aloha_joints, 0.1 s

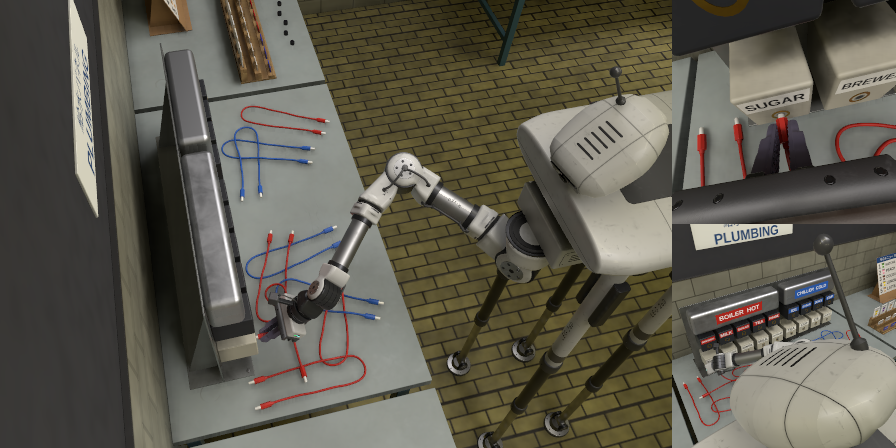R joints 53 105 -108 104 -125 47 73, 890 -41 79, 69 -2 -72, -2 -100 1, 12. Torso joints 660. Base. Camera 939 706 1640, -17 -55 -82, -97 25 3
[0.923, 1.830, -1.890, 1.815, -2.175, 0.815, 1.272, 0.11, 0.660, 0.000, 0.000, 0.000]

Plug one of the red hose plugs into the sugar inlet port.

[0.900, 1.833, -1.906, 1.779, -2.168, 0.794, 1.266, 0.00, 0.660, 0.000, 0.000, 0.000]
